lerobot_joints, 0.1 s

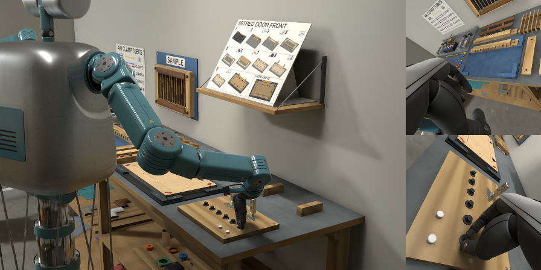R joints -38 45 41 80 98 -71 -88, 195 -565 15, 0 0 -100, 76 65 0, 1, tips 15 34 124, 16 57 126, 6 44 73. L joints 24 80 -3 136 63 -93 62, 382 382 316, 0 0 -100, -94 -34 0, 21, tips 16 -22 106, 17 -72 108, 7 -44 74. Torso joints 420. Base. Camera -1090 -1182 656, 84 49 -25, 50 -87 0
{"right_j1.pos": -38.5, "right_j2.pos": 45.4, "right_j3.pos": 40.6, "right_j4.pos": 80.5, "right_j5.pos": 97.8, "right_j6.pos": -70.6, "right_j7.pos": -87.6, "right_grip.pos": 1, "right_thumb_x.pos": 15.1, "right_thumb_y.pos": 34.2, "right_thumb_z.pos": 124.4, "right_index_x.pos": 15.9, "right_index_y.pos": 57.1, "right_index_z.pos": 125.7, "right_middle_x.pos": 6.3, "right_middle_y.pos": 43.6, "right_middle_z.pos": 73.5, "left_j1.pos": 23.6, "left_j2.pos": 80.4, "left_j3.pos": -2.5, "left_j4.pos": 135.6, "left_j5.pos": 62.5, "left_j6.pos": -93.4, "left_j7.pos": 61.9, "left_grip.pos": 22, "left_thumb_x.pos": 16.4, "left_thumb_y.pos": -22.2, "left_thumb_z.pos": 106.2, "left_index_x.pos": 16.6, "left_index_y.pos": -71.9, "left_index_z.pos": 107.6, "left_middle_x.pos": 6.6, "left_middle_y.pos": -43.7, "left_middle_z.pos": 74.0, "t1.pos": 420.5, "forward.pos": 0.0, "left.pos": 0.0, "turn_left.pos": 0.0}

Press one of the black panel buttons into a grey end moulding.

{"right_j1.pos": -40.1, "right_j2.pos": 45.6, "right_j3.pos": 42.5, "right_j4.pos": 82.6, "right_j5.pos": 98.0, "right_j6.pos": -71.3, "right_j7.pos": -85.9, "right_grip.pos": 0, "right_thumb_x.pos": 16.1, "right_thumb_y.pos": 48.2, "right_thumb_z.pos": 119.9, "right_index_x.pos": 17.9, "right_index_y.pos": 44.1, "right_index_z.pos": 120.8, "right_middle_x.pos": 6.3, "right_middle_y.pos": 43.6, "right_middle_z.pos": 70.4, "left_j1.pos": 23.4, "left_j2.pos": 80.5, "left_j3.pos": -2.3, "left_j4.pos": 135.7, "left_j5.pos": 62.6, "left_j6.pos": -93.3, "left_j7.pos": 61.9, "left_grip.pos": 22, "left_thumb_x.pos": 16.4, "left_thumb_y.pos": -22.1, "left_thumb_z.pos": 106.2, "left_index_x.pos": 16.5, "left_index_y.pos": -72.0, "left_index_z.pos": 107.5, "left_middle_x.pos": 6.6, "left_middle_y.pos": -43.7, "left_middle_z.pos": 74.1, "t1.pos": 420.5, "forward.pos": 0.0, "left.pos": 0.0, "turn_left.pos": 0.0}
